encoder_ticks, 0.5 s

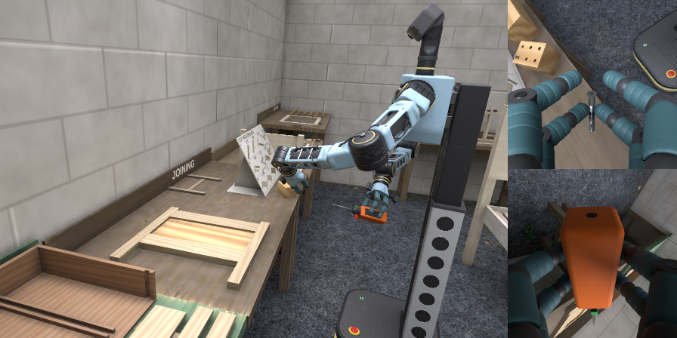R joints -5 19 -75 108 11 -38 -48, 143 168 839, 7 77 -63, -51 57 64, 34, tips 18 -25 130, 19 25 131, -19 26 131, -19 -25 131. L joints 30 59 -49 88 112 -68 -31, 428 215 915, -8 -73 -68, -82 44 -38, 19, tips 19 18 131, 19 -18 131, -19 -11 130, -19 10 129. Torso joints 796. Base. Camera 87 1416 1376, 39 -87 -31, -91 -42 4
1989,2260,1192,3272,2169,1612,1500,34,18,-25,130,19,25,131,-19,26,131,-19,-25,131,2386,2721,1489,3054,3324,1269,1693,19,19,18,131,19,-18,131,-19,-11,130,-19,10,129,796,0,0,2048

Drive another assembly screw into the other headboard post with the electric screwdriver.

1828,2250,1263,3186,2165,1790,1632,19,18,13,111,19,-29,83,-19,-29,83,-19,29,87,2387,2720,1488,3053,3324,1269,1693,20,19,18,131,19,-18,130,-19,-9,129,-19,8,129,796,0,0,2048
